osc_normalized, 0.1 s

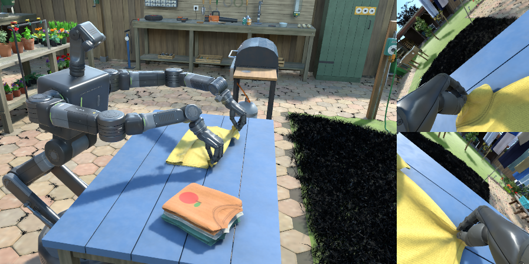R 690 32 34, 0 0 -100, 99 16 0, 0, tips 16 41 125, 22 52 126, 5 50 126, -12 47 122, -28 49 109. L 704 332 58, -1 0 -100, -99 -16 1, 0, tips 17 -53 119, 21 -60 126, 3 -52 123, -13 -51 121, -28 -52 109. Base. Camera 1068 -1118 708, -33 85 -42, 93 37 2

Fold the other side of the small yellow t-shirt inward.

[-0.002, -0.001, 0.007, 0.000, 0.000, 0.000, 1.00, 0.000, 0.000, 0.000, 0.000, 0.000, 0.000, 0.000, 0.000, 0.000, 0.000, 0.000, 0.000, 0.000, 0.000, 0.000, -0.016, -0.003, 0.013, 0.001, -0.005, -0.008, 1.00, 0.000, 0.000, 0.000, 0.000, 0.000, 0.000, 0.000, 0.000, 0.000, 0.000, 0.000, 0.000, 0.000, 0.000, 0.000, 0.000, 0.000, 0.000]
